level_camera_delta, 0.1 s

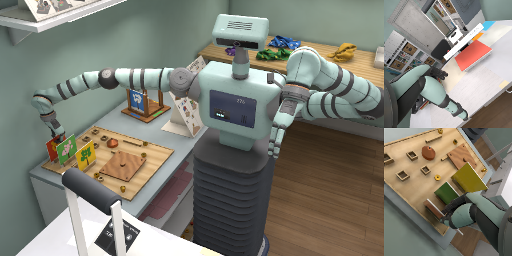R -607 917 1299, -42 88 20, 80 47 -38, 1, tips 13 34 104, 20 47 106, 6 48 105. L 216 524 724, 0 100 0, 45 0 89, 81, tips 13 10 103, 18 -89 104, 3 -90 105. Base. Camera 1036, 0 55 83, 100 0 0

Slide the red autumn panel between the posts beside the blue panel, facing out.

R500498500500500500499t501512496i498492497m499494498 L500500500 B500500500
